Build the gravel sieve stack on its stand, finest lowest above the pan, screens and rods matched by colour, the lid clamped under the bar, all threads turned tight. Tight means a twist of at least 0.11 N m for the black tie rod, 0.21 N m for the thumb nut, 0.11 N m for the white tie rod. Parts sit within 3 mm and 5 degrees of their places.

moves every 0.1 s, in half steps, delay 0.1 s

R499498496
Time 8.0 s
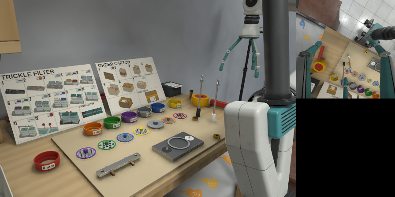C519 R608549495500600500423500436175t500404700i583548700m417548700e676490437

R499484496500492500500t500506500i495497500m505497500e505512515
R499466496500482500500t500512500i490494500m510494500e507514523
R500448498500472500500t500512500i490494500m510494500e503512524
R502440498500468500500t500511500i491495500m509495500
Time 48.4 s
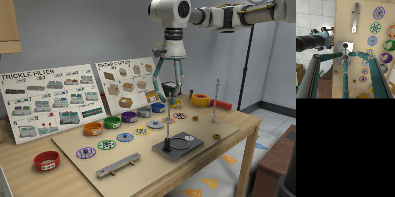C519 R518562426500600500461500592023t500482699i516509700m484509699e581494488

R500498498500360500500
R502496498500360500500
R502498498500358500500t500502500i497499500m502499500
R502498498500358500500t500505500i495497500m504498500
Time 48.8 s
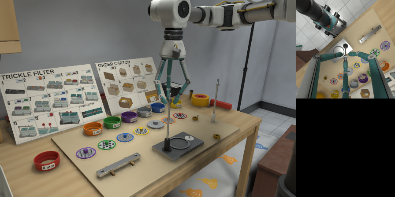C519 R518562426500600500407500538023t500482699i516509700m484509699e581491488

R501498496500366500500
R501498496500404500500t500505500i496498500m504498500
R501498496500454500500t500502499i496498498m503498499
R502498498500526500500t500507497i489494495m511494496
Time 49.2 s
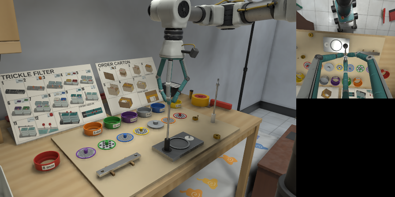C519 R518562426500600500406500467014t500486699i511506700m488507700e581491488

R500498498500584500500t500513495i482489492m519490492
R500498498502622500500t500515494i481488491m521489491
R500496498502638500500t500511496i483492493m516490493
R501496496502642500500t500509497i486495495m511491495e502504500
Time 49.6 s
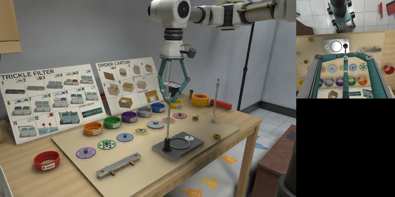C519 R518562426500600500400500494011t500488698i511504699m490507699e581491488

R501496496500644500500i485495495
R501496496500646500500m511490495
R501498496500646500500
R502496498500646500500
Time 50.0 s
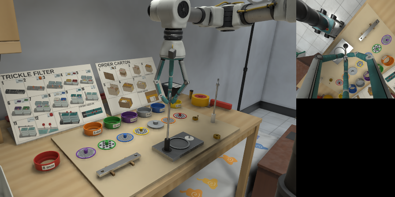C519 R518562426500600500426500567011t500488698i511505699m490507699e581492488

R501496496500646500500
R501496496500646500500
R501498496502646500500t500508497i485495494e504508501
R501498496502644500500
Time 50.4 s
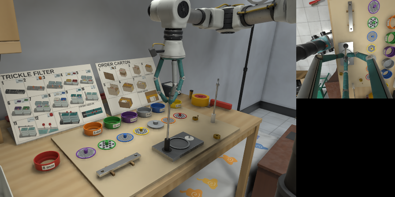C519 R518562426500600499497501600011t500488698i511505699m490507699e581495488

R501496496502644500500
R501496496500644500500i485496494m511489494
R501496496500638500500t500509497i483495494m512488494
R501498496500602500500t500511497i481494493m514487493
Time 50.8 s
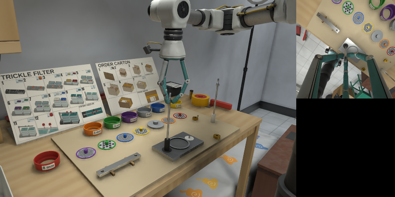C519 R518562426500600500570500572011t500488698i510505699m490507699e581496487

Rt500513496i480492492m517487492
Rt500513495i479492491m518487491
hold
hold
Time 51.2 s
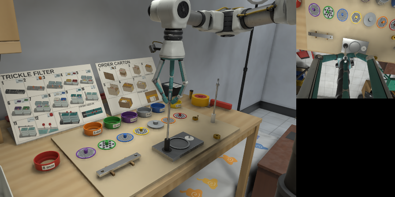C519 R518562426500600500594500535011t500488698i510505699m489506699e581497487

hold
Rt500507498i490496496m509493496
Rt500500501i500500501m500500501
R501496496t500499500i501500500m499500500
Rt500498500i501501500m499501500
Rt500498499i501501499m498501499
Rt500498500i501501500m497501500
Rt500491500i508506500m492504500
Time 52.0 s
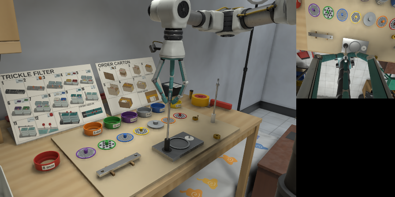C519 R518562426500600500594500535016t500486698i513507699m488507699e581497487

Rt500491501i509506500m492505500
Rt500492501
Rm497502500
R501498496500498500500
